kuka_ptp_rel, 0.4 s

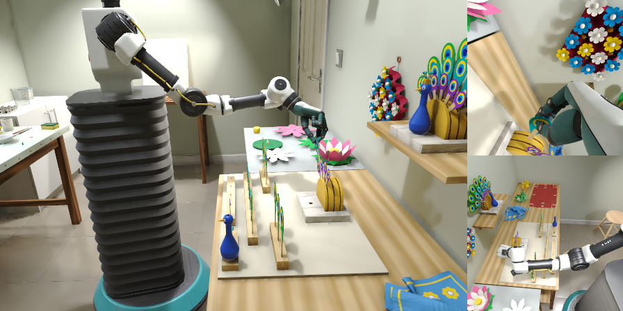R joints 38 3 56 -37 -58 8, 639 -374 964, -4 -56 -83, 98 -17 7, 0, tips 15 39 124, 23 49 125, 6 51 125, -10 43 55, -22 42 51. Torso joints 445. Base. Camera 128 -1397 1332, 19 92 -35, 97 -22 -4

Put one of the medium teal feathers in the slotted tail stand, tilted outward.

PTP_REL {A1 0.63, A2 1.00, A3 -6.15, A4 -5.00, A5 4.51, A6 2.97}
